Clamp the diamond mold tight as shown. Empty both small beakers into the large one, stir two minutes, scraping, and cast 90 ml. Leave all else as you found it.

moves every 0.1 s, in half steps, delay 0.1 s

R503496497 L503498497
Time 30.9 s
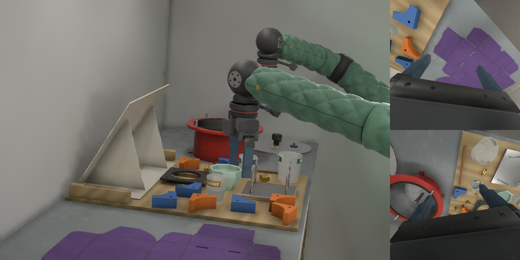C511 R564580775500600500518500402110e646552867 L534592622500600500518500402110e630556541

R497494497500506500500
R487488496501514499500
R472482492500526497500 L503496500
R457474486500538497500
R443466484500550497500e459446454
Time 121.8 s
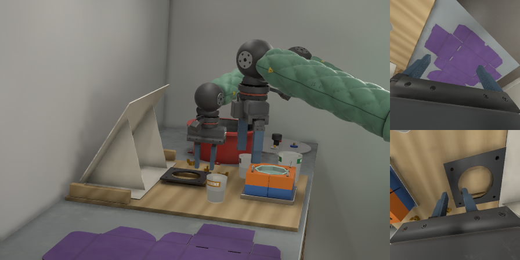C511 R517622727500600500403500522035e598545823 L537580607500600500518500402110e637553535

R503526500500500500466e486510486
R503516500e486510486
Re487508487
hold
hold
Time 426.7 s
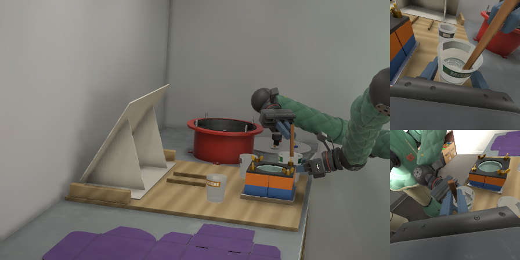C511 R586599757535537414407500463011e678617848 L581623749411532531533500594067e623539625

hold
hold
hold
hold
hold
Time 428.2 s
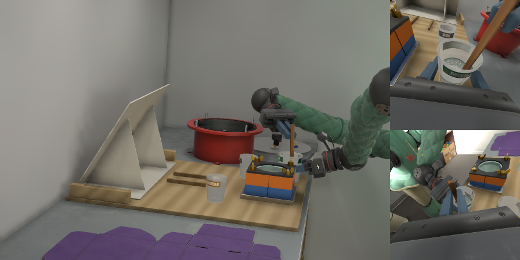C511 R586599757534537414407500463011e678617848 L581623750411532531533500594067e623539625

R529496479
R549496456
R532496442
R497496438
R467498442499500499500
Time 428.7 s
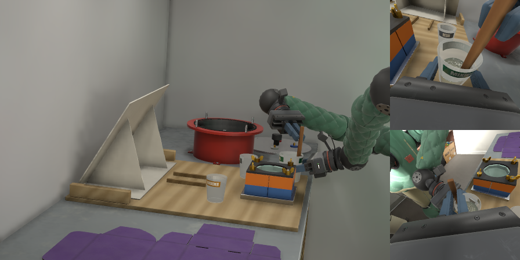C511 R591598748534538414407499463011e681614850 L581623749411532531533501594068e623539625

R438498478
R425496525
R450496566
R488496581
R526496562
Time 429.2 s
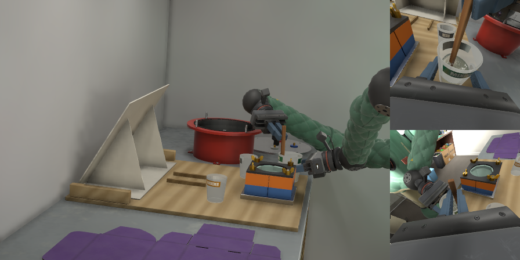C511 R577599752534536413407500463011e667627841 L581623750411532531533500594068e623539625

R550496532
R560496514
R558496478
R555498441
R526498428e477546483
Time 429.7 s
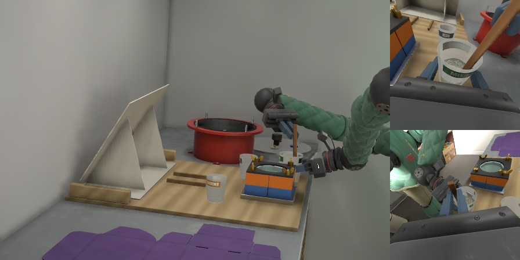C511 R589598755534537414407499463011e681614850 L581623749411532531533501594067e624538625

R492498436e437590458
R467498445
R446498475
R429496518
R445496559
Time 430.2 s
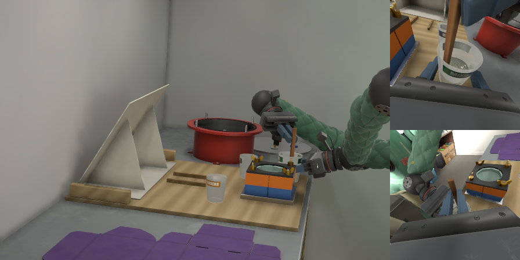C511 R583599744534537414407500463011e670627842 L581623750411532531533500594068e623539625

R482496584e506500503
R525496572e544490524
R554496536e555482529
R565496508e563456536
R559496474e546456528
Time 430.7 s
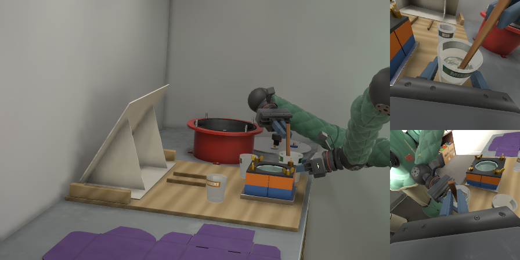C511 R584598758534537413407499463011e674625844 L581623750411532531533501594067e624538625

R549496436e514486508
R518498425e469548478
R482496435e430586451
R456498451e416582443
R439496488
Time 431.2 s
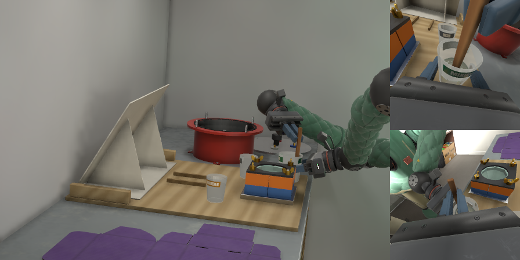C511 R588598745534537414407500463011e674626844 L581623749411532531533500594067e623539625

R431496533
R458496571
R499498586e526494514
R543496562e554490528
R568496522e560494528
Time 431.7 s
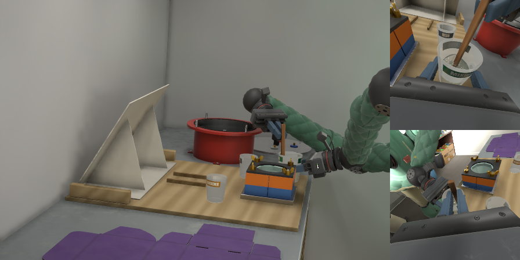C511 R579598757534536413407499463011e668631840 L581623750411533531533500594068e623539625

R572496481e544512515
R555496441e508530494
R522498421e467550471
R481496428e437550455
R450498451e425536451
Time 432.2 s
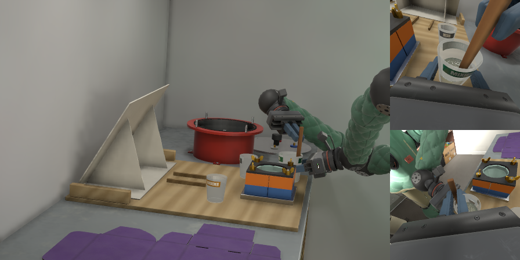C511 R590598747534537414407499463011e675633842 L581623749411532531533500594068e623539624

R433496496e440502469
R435496543e462490485
R470496577e503482508
R512496585e537490522
R556496552e557498528
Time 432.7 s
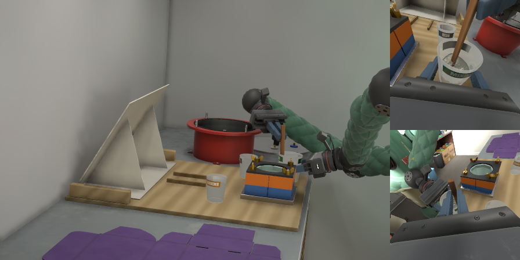C511 R578599754534536413407500463011e665634838 L581623750411532531533500594068e623539625

R581496506e554520516
R573498454
R540498419
R494498418
R451496441
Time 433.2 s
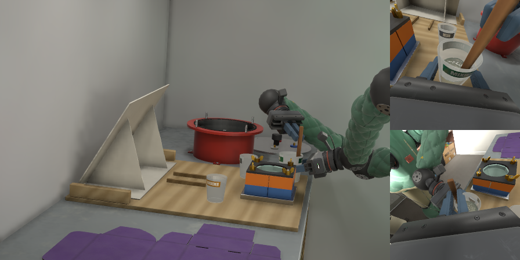C511 R591598748534537414407499463011e675636841 L581623749411532531533501594067e623539624

R431496485
R432496535
R463496572
R509496585
R553496560
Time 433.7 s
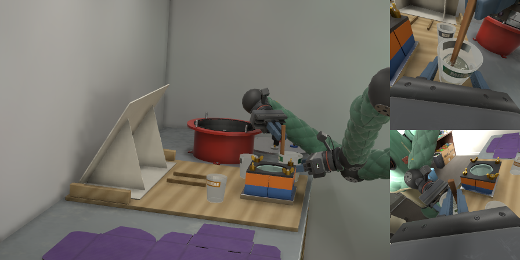C511 R578598754534536413407500463011e663638835 L581623750411532531533500594068e623539625

R581496512
R573496460
R540496419
R494498415
R453498442
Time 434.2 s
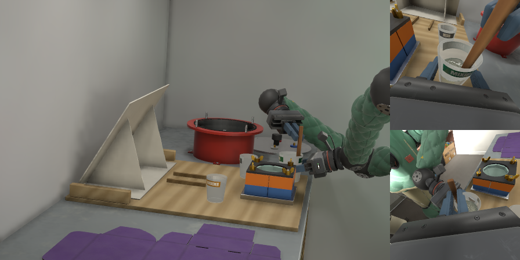C511 R591598748534537414407499463011e675635842 L581623749411532531533501594068e623539624

R429498487
R435496537
R461496571
R511496578
R553496560
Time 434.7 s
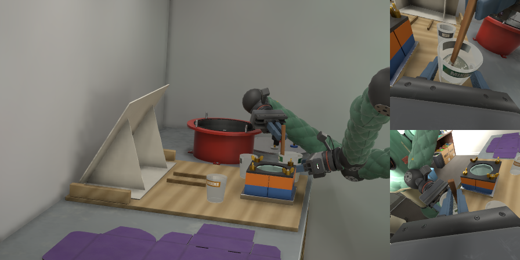C511 R577599754534536413407500463011e664637836 L581623750411532531533500594067e623539625

R576494513
R575496464e545490522
R543498422
R498496411
R449498438
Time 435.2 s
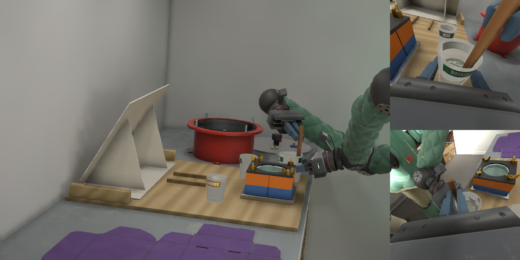C511 R591598749534537414407499463011e676633843 L581623749411532531533501594068e623539624

R421498487
R433496543
R467496574
R512494573
R549496556
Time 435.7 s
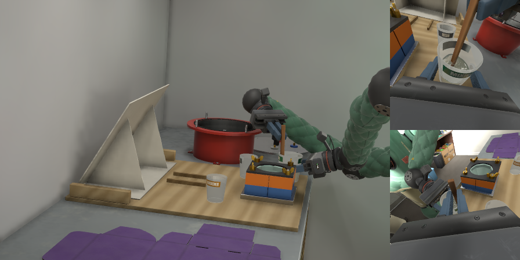C511 R578599754534536413407500463011e665636837 L581623750411532531533500594068e623539625

R568496516
R573496471
R550496434e519482513
R512496419e483478500
R475496428e446502478
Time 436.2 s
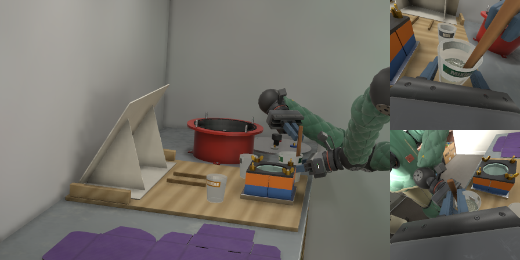C511 R591598750534537414407499463011e677630845 L581623749411532531533500594068e623539624

R440498467
R422498511
R443496559
R484496577
R532494559
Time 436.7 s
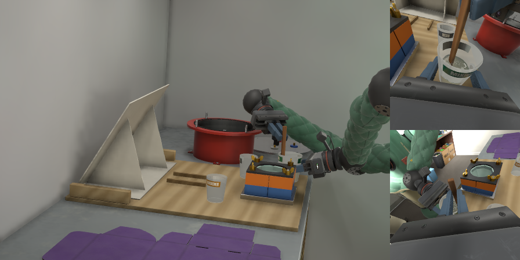C511 R578599752534536413407500463011e665632839 L581623750411532531533500594068e623539625

R560496528e567448543
R547496507e547452532
R520496500e513482510
Re493508496
hold
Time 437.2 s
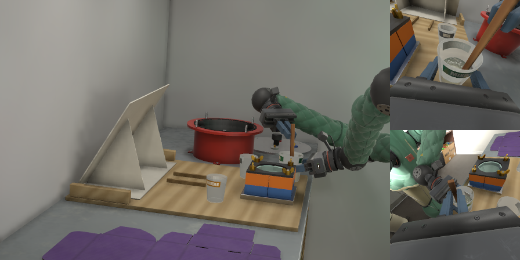C511 R586598757534537414407499463011e677621847 L581623749411532531533500594067e623539624

hold
hold
hold
hold
hold
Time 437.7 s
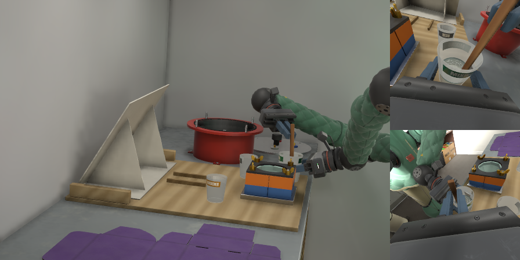C511 R586598757534537414407499463011e677621847 L581623750411532531533500594067e623539625

R528496483
R551496466501500501500
R539494440e496524493
R506496428
R464498440499498499500
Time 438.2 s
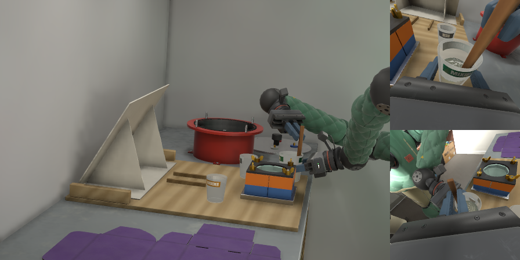C511 R592598748534538414407499463011e680619848 L581623749411532531533501594068e623539625

R436496474
R432494518
R447492554
R479492575
R515492573
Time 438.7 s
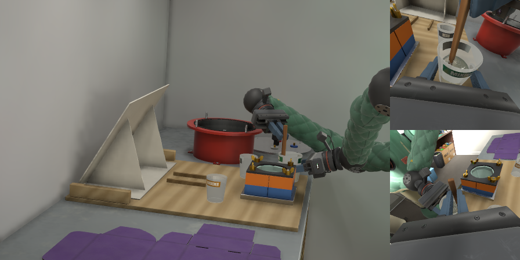C511 R578598751535537414407499463011e665630839 L581623750411532531533500594068e623539625

R547492549
R564494518e568444542
R563494481e557432536
R556492449
R533494429e489524492
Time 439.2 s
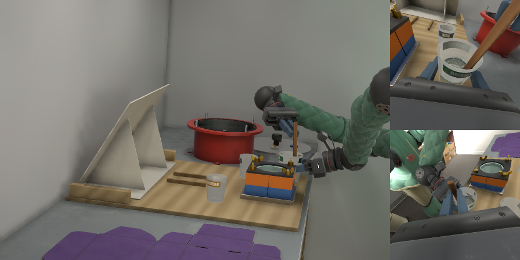C511 R589597756534538414407499463011e680616849 L581623750411532531533501594067e623538625

R504494425e445572465
R475492434
R447490465
R431490508
R438490549
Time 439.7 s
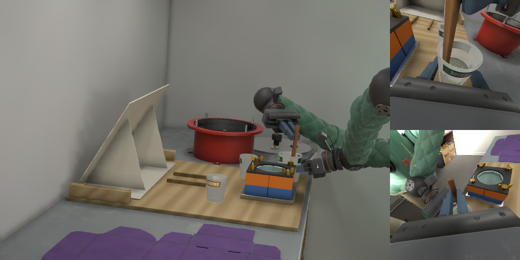C511 R584596743534537414407499463011e669626842 L581623750411532531533500594067e623539625

R465492572
R506490579e528488517
R542492566e553482529
R564492529
R572492489e563450536
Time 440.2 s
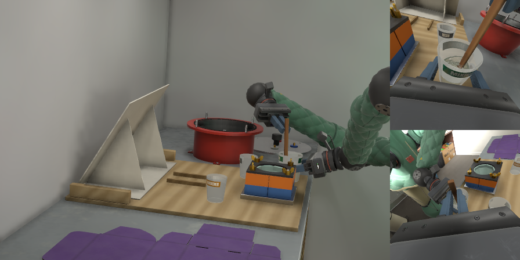C511 R582594760534537413407499463011e671624844 L581623750411532531533501594067e623538625

R559490449e533460521
R539490420
R502494421e443566464
R468494435e410594440
R444494462e409578439
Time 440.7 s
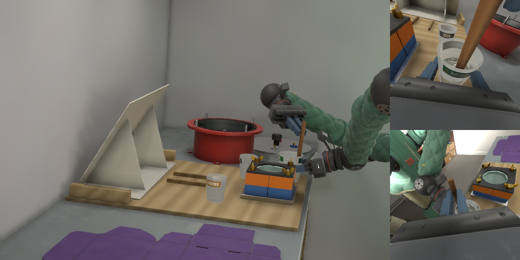C511 R591593745534538414407499463011e676621846 L581623749411532531533500594067e623539624

R431492505e427544451
R438490546
R464492574
R501494579
R539492563
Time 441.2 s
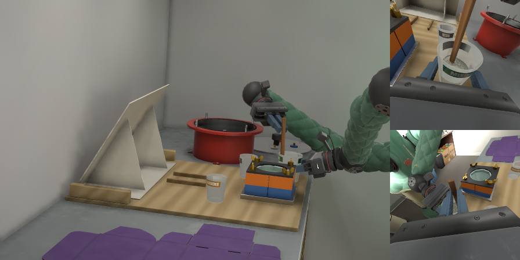C511 R577592753534537414407499463011e663630838 L581623750411532531533500594067e623538625

R563494536
R575494495
R570494457e544476524
R542496423e499504499
R506496411e449542469
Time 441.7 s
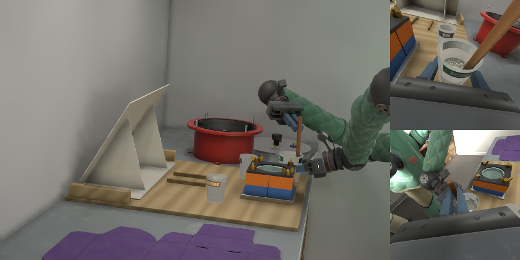C511 R592592754533538414407498463011e679620847 L581623749411532531533500594067e623539625

R463496427e410572443
R433496462e410556443
R425496513e436520462
R438494557e466496483
R475496582
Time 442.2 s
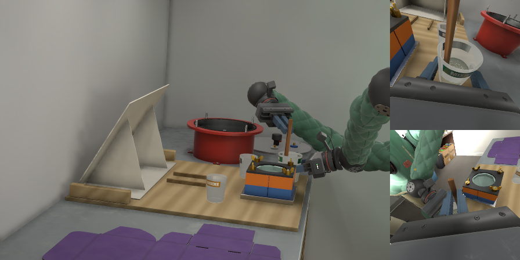C511 R579592746535537414407499462011e663629838 L581623750411532531533500594067e623539625

R512498579
R546498553
R565498525e575444546
R571498488e577418547
R565498451e551430531
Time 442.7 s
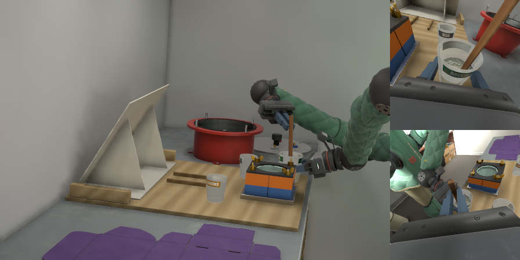C511 R586592759534537414407498463011e675620846 L581623750411532531533501594067e624538625

R539500429e503490503
R508502426e455554475
R484500428
R454500455
R431498491
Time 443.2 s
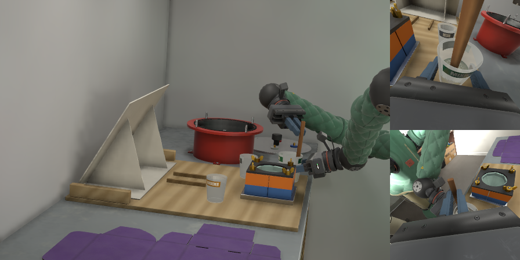C511 R590593743534538414407499462011e675617847 L581623750411533531533500594067e623539625

R431500533
R450500566
R491500581
R526502579
R553500546e568448542
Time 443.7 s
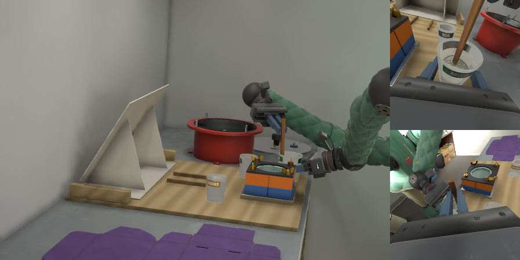C511 R578594756534537414407499463011e667624842 L581623750411532531533500594067e623539625

R564500509e570434540
R563500475e558428532
R552500444e526458514
R530502426
R498504422
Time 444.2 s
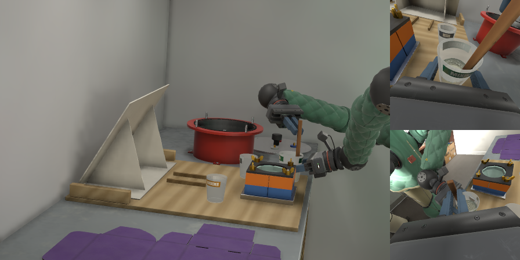C511 R592594752534538414407498463011e683605851 L581623749411532531533500594067e623538624

R468502435
R442502471
R431500513
R444500551
R471500575
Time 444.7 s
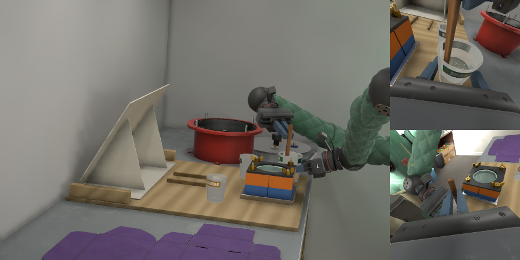C511 R580596746535537414407499463011e667623842 L581623750411532531533500594067e623539625

R513500575
R547502560
R569500521e581424546
R572500478
R555500439
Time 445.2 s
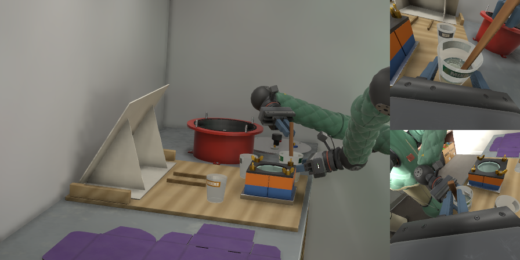C511 R587597758534537414407499463011e680612849 L581623750411532531533501594067e624538625

R525502418
R485502427
R453500448
R436498491
R434498527
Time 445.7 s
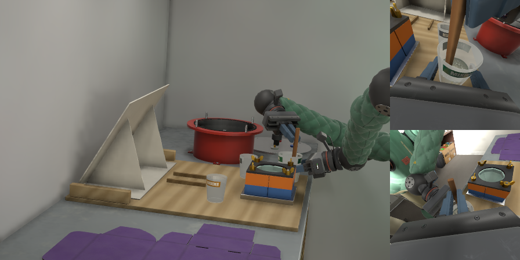C511 R585598743535537414407499462011e673619846 L581623750411532531533500594067e623539625

R460496561
R491496575
R530498558e548460531
R557498525e564444538
R550496504e548454528
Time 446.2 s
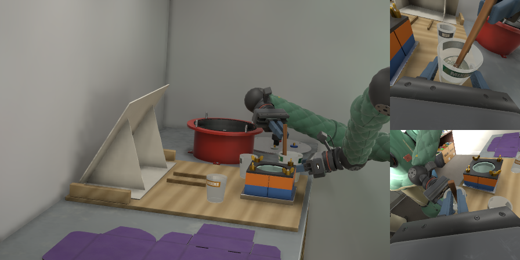C511 R581599757534537414407499463011e672619845 L581623750411532531533501594067e624538625

R524496498e513488507
hold
hold
hold
hold
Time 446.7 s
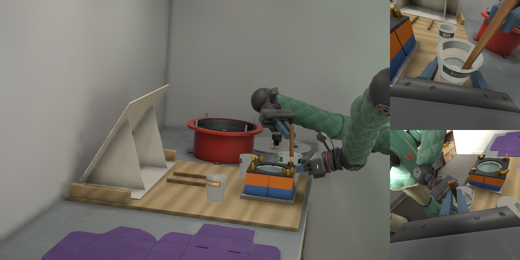C511 R585599757534537414407499463011e679612849 L581623750411532531533500594067e623539625

hold
hold
hold
R515498493
R541498478
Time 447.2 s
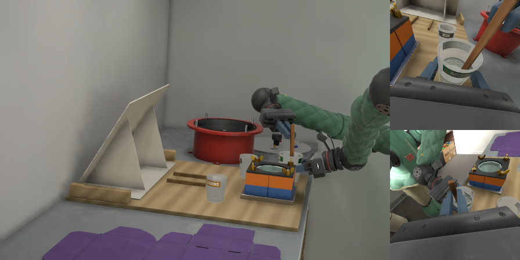C511 R586598757534537414407499463011e679612849 L581623750411532531533500594067e623539625

R548496454
R528496423501500499500
R491500421
R449502447
R428498494
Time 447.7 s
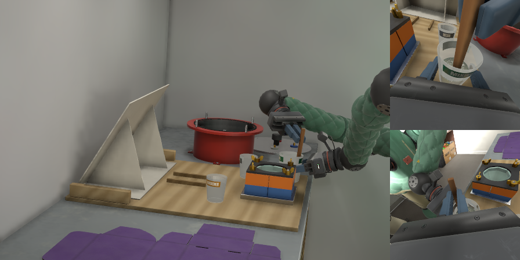C511 R590599743535538414407500463011e678615848 L581623749411532531533501594067e623539625

R434496542
R460496570
R497496581
R532496565
R563496533
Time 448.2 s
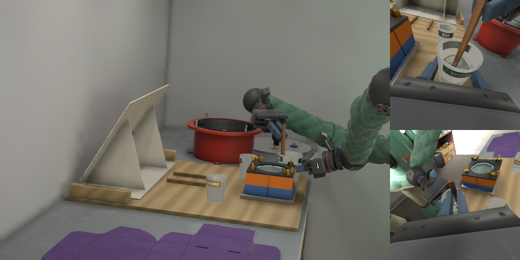C511 R579599757534537414407500463011e670622844 L581623750411532531533500594067e623539625

R572496489
R563496450
R539500423
R503500411
R467500431
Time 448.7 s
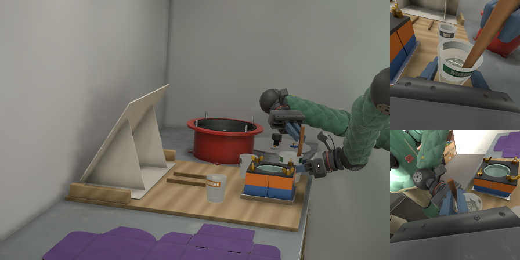C511 R592598748534538414407499463011e683608851 L581623749411532531533501594068e623539624

R436496477
R430496523
R445496561
R478496577
R519496575
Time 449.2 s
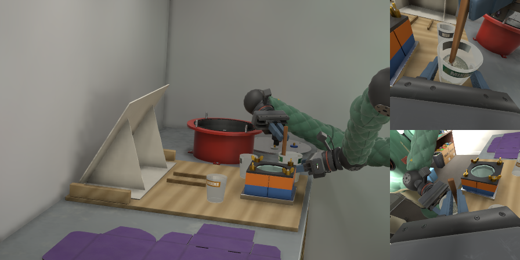C511 R578599751535537414407500463011e667625842 L581623750411532531533500594067e623539625

R550496549
R569496509
R569498467
R549498430
R519498415
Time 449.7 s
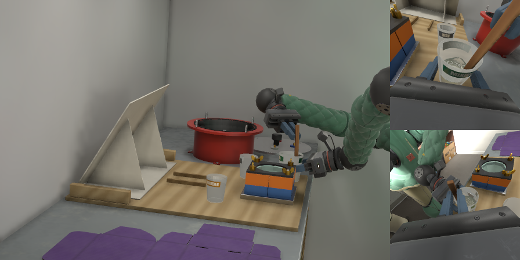C511 R591599754534538414407499463011e683609851 L581623749411532531533501594068e624538625

R481500420
R449500452
R429496501
R435496546
R465496572
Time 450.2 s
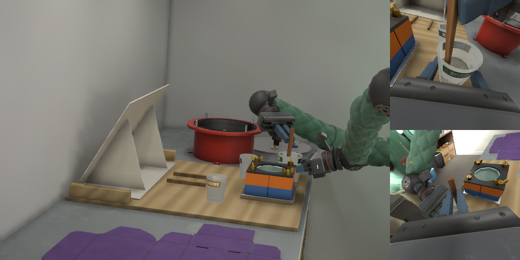C511 R581599745535537414407500463011e669625842 L581623750411532531533500594068e623539625

R502496575
R540496562
R564496529
R572496489
R560498450
